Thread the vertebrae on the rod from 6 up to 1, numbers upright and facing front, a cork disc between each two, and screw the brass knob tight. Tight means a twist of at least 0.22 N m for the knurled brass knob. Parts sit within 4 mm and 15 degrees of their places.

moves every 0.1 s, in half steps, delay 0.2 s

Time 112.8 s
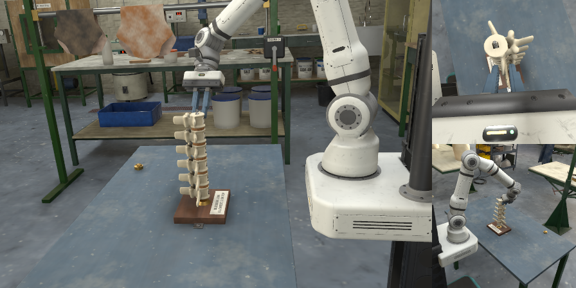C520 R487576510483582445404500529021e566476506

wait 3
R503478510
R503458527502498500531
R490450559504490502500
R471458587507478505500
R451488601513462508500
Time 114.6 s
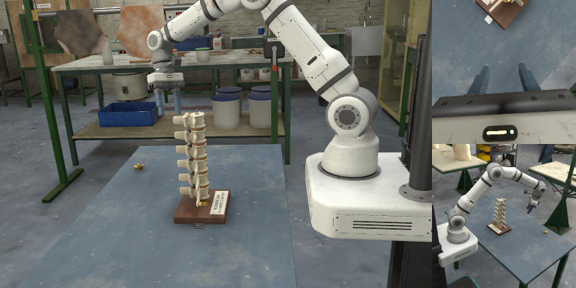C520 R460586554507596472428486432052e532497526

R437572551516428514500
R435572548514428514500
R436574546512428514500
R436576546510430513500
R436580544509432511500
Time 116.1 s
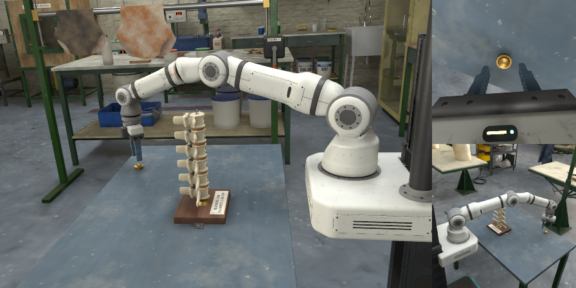C520 R424631582500600500543500410052e503548539

R502546502
R502538500500500500490
R502526500
R500516500
hold
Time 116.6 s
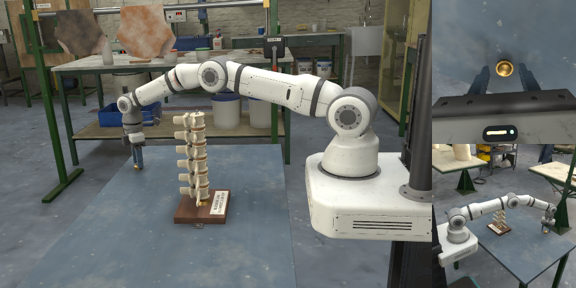C520 R424638582500600500543500410052e502552540

hold
R500500500500500500460
R500500500500500500460
R500500500500500500467
hold
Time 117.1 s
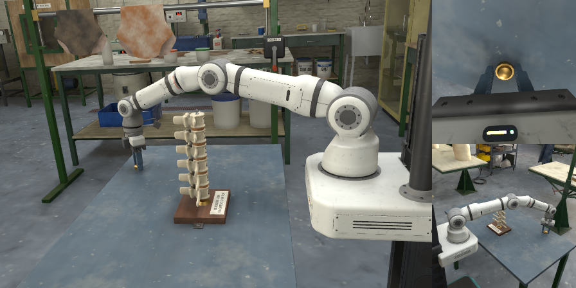C520 R424641582500600500543500410033e502554540

hold
hold
R502476498
R505448495500498500500
R516414482500490500500
R531396466500480500500
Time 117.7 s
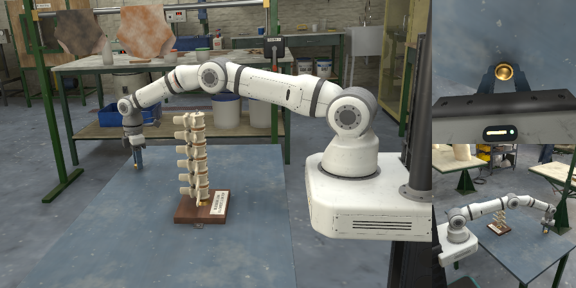C520 R424639582500600500543500410030e502552540

R544394453500464500500
R553404444498452500500
R556414439498442500500
R558418437500436500500
R562422437500434498500
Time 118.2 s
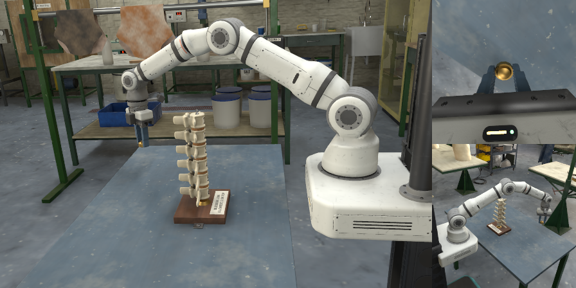C520 R434614571500600500568500426030e511524533

R564426438498434498500
R565428436498434498500
R567428436500432500500
R569428436500432500500
R569428436498432500500
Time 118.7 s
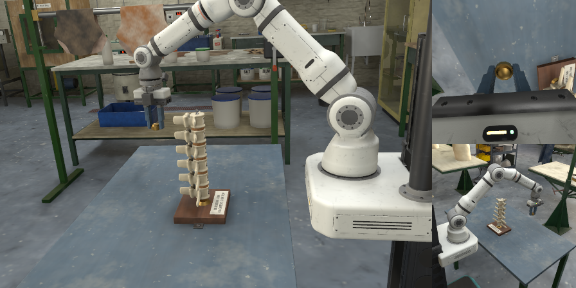C520 R449596556500600500596500472030e527499521

R569430436498434498500
R569430436498434498500
R571430436500432500500
R571430436500432500500
R571432434498432500500
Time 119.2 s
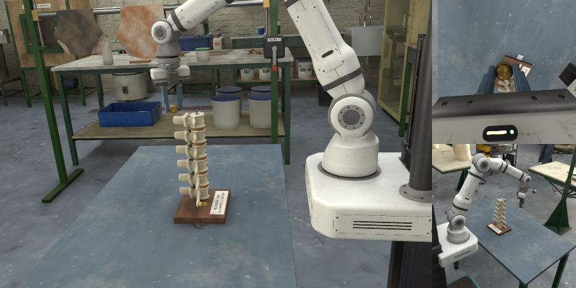C520 R469576538500600500593500538030e548483509

R569436430498434498500
R570446422498436498500
R570458412500440500500
R559488399500452500500
R546514395498466500500
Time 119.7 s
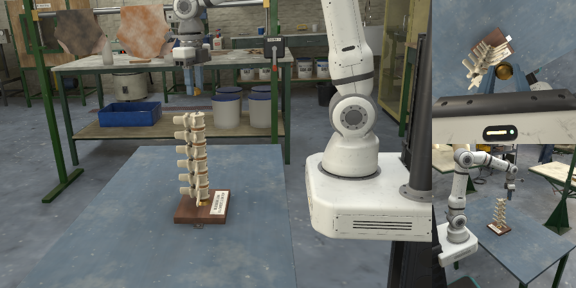C520 R487560519500600501555500584030e572474498

R527526417498482498500
R513522447498492498500
R503514476
R499506492
hold
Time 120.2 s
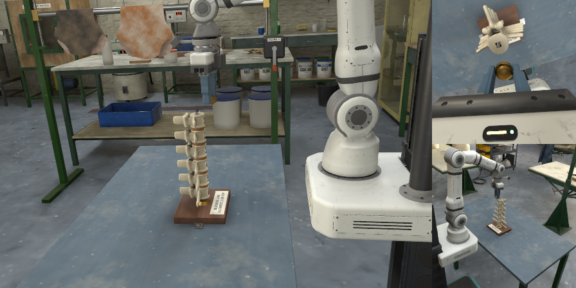C520 R496563499500600501535499594030e584473494

hold
R485500504
R473500509
R462502511
R462504511
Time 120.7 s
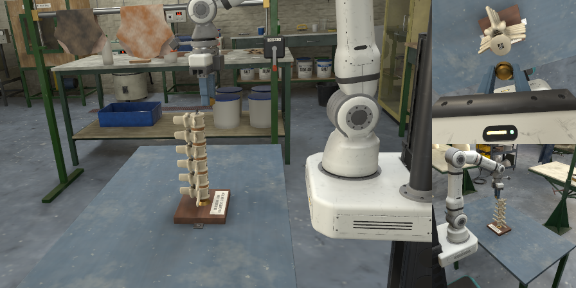C520 R495564498500600500535500594030e583473494

R471506508
R479508505
R490512503
R496514501
R500516500
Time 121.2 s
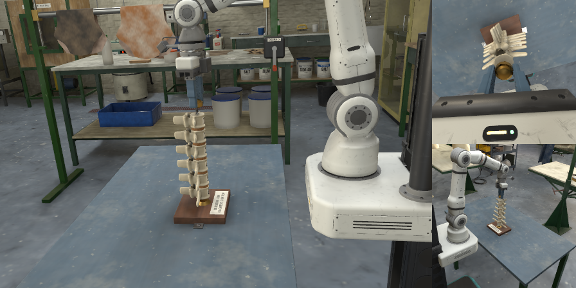C520 R487565501500600500535500594030e574474495

R502516500
hold
R500504500
hold
hold
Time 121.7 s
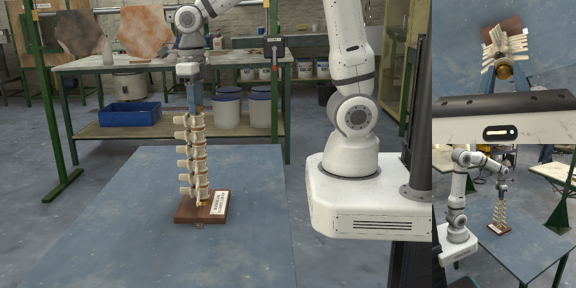C520 R487569501500600500535500594030e573474495

R500500500
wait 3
R500500500500550500505
R500502500502600500500
R500502500502620500500
R500502500500622500500
R498502498500622500500
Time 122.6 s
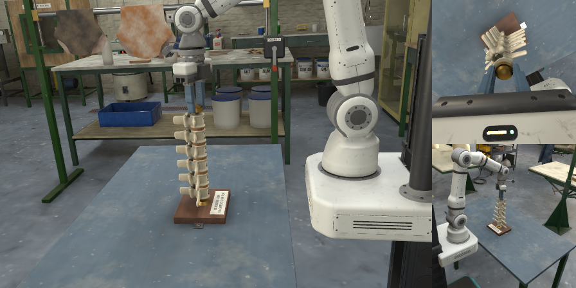C520 R487569501500600500565500576030e573474495

R498502498500622500500
R498502498500622500500
R498502498500624500500
R498502498500624500500
R498502498500622500500
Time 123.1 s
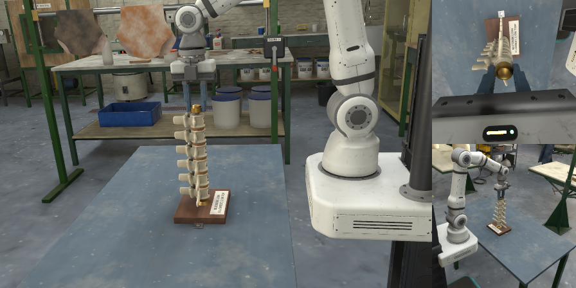C520 R487569501500600500597500477030e573474495

R498502500500622500500
R498502500500622500500
R498502500500622500500
R498502500500624500500
R498502500502624500500
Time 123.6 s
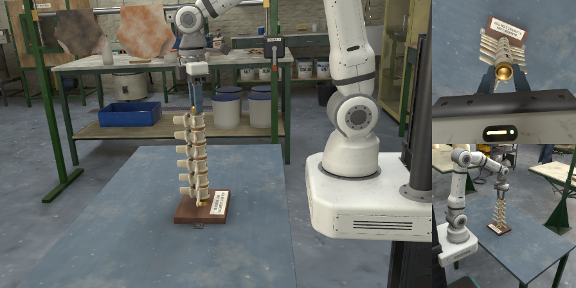C520 R487569501500600500533500405030e573474495

R498502500502622500500
R498502500500622500500
R498502500500622500500
R498502500500622500500
R498502500500622500500
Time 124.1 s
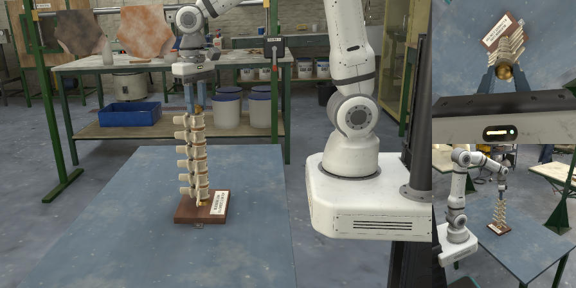C520 R487569500499600500422500437030e573474495

R498502500500624500500
R498502500500624500500
R498502500500622500500
R498502500500622500500
R500502500500622500500
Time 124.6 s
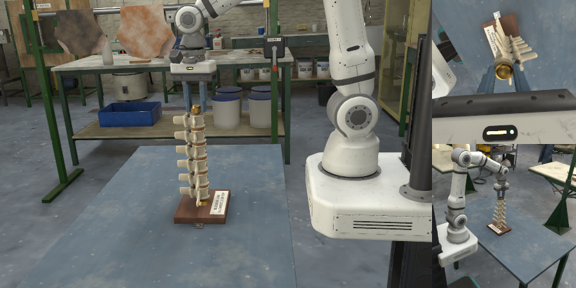C520 R487569500500600500409499542030e573474495

R500502500500614500500
R500502500500574500500
R500502500500530500500
hold
hold
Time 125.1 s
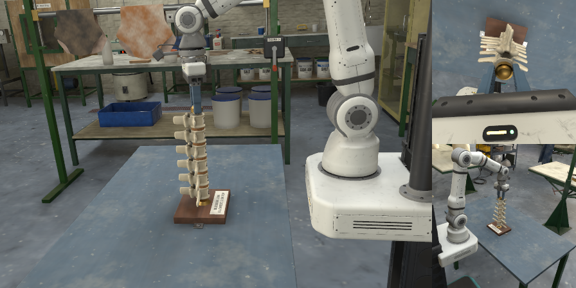C520 R487569501500600500483500599030e573474495

R500502500500498500510
hold
hold
hold
R500500500500492500500
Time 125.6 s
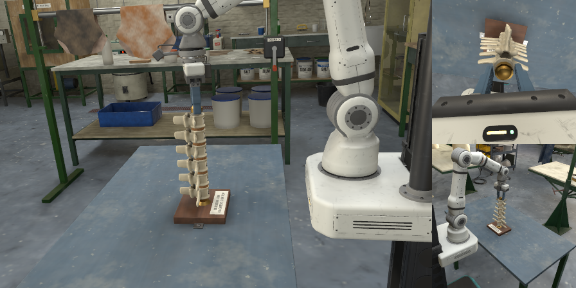C520 R487569501499600500485500599038e573474495

R500500500500452500500
R500500500500406500500
R500500500500382500500
R500498500500378500500
R500498500500378500500
